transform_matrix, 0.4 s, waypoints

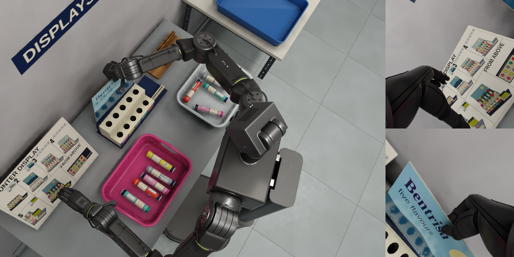R 628 -225 347, -1 -12 -99, 99 -12 1, 0, tips 13 32 105, 16 43 106, 4 43 104, -11 40 102, -23 40 92. L 594 272 244, 52 9 -85, -79 42 -44, 81, tips 13 10 103, 18 -89 104, 3 -90 105, -11 -90 102, -24 -88 86. Base. Camera 262 392 1641, -1 -38 -93, -94 -31 14
right matrix: 0.120 0.993 -0.005 0.628 0.985 -0.120 -0.122 -0.225 -0.122 0.010 -0.992 0.347; gripper: 0.000; thumb: 0.013 0.032 0.105; index: 0.016 0.043 0.106; middle: 0.004 0.043 0.104; ring: -0.011 0.040 0.102; little: -0.023 0.040 0.092
left matrix: -0.319 -0.793 0.519 0.594 -0.901 0.423 0.092 0.272 -0.292 -0.438 -0.850 0.244; gripper: 0.081; thumb: 0.013 0.010 0.103; index: 0.018 -0.089 0.104; middle: 0.003 -0.090 0.105; ring: -0.011 -0.090 0.102; little: -0.024 -0.088 0.086
base: 0.000 0.000 0.000

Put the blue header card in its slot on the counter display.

right matrix: 0.091 0.996 0.011 0.628 0.989 -0.089 -0.117 -0.225 -0.115 0.022 -0.993 0.339; thumb: 0.013 0.049 0.098; index: 0.016 0.032 0.101; middle: 0.003 0.041 0.103; ring: -0.010 0.037 0.101; little: -0.023 0.039 0.092
left matrix: -0.316 -0.795 0.519 0.594 -0.900 0.424 0.100 0.272 -0.299 -0.435 -0.849 0.244
